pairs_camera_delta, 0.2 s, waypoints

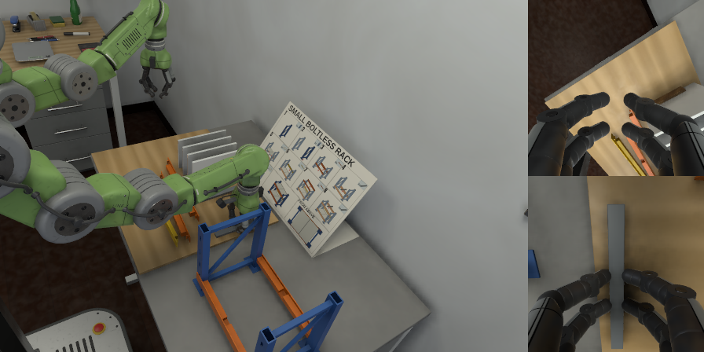R -66 146 1111, -14 74 66, -51 -62 59, 11, tips 19 -12 146, 18 14 146, -18 14 146, -18 -13 146. L -351 -282 1218, -13 75 65, 99 12 6, 14, tips 18 15 147, 18 -15 147, -18 -14 147, -18 15 146. Base. Camera 872, 13 -74 -65

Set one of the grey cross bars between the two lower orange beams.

R: position x=+3 y=-18 z=-16 rotation rx=+0.1 ry=+0.1 rz=+0.0 grip=-11 thumb thumb_x=+0 thumb_y=+12 thumb_z=-5 index index_x=+0 index_y=-18 index_z=-8 middle middle_x=+0 middle_y=-17 middle_z=-8 ring ring_x=+0 ring_y=+17 ring_z=-8 | L: position x=+0 y=+0 z=+0 grip=+1 thumb thumb_x=+0 thumb_y=+0 thumb_z=+0 index index_x=+0 index_y=+0 index_z=+0 middle middle_x=+0 middle_y=+0 middle_z=+0 ring ring_x=+0 ring_y=+0 ring_z=+0 | base forward=+0 left=+0 turn_left=+0.0
